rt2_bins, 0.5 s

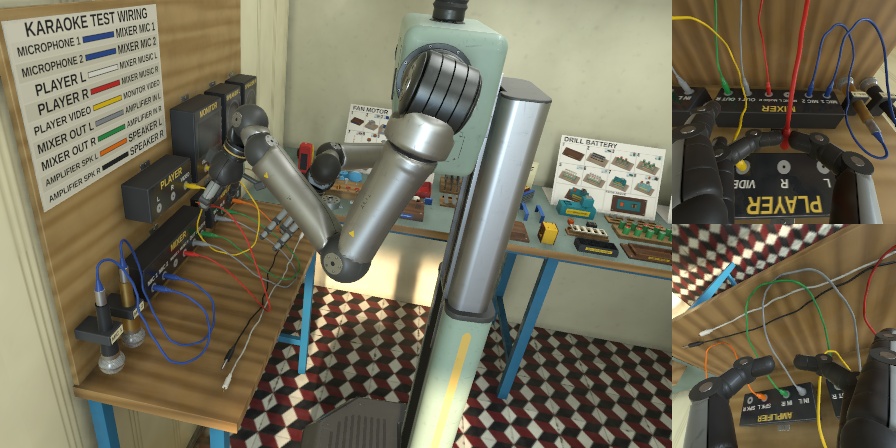R 359 -138 154, 38 -17 -91, 41 91 1, 18, tips 0 -19 129, 23 100 131, 0 17 130, -23 102 129. L 527 38 294, 42 0 -91, 10 99 5, 5, tips 0 14 130, 23 -78 145, 0 -9 132, -23 -77 146. Base. Camera 174 1013 821, 4 -88 -48, -99 -10 9

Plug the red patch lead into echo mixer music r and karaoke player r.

0 128 128 128 128 128 128 218 128 128 128 128 128 128 128 128 128 128 128 128 146 126 131 128 134 128 255 128 128 128 128 128 128 128 127 129 128 128 128 128 128 128
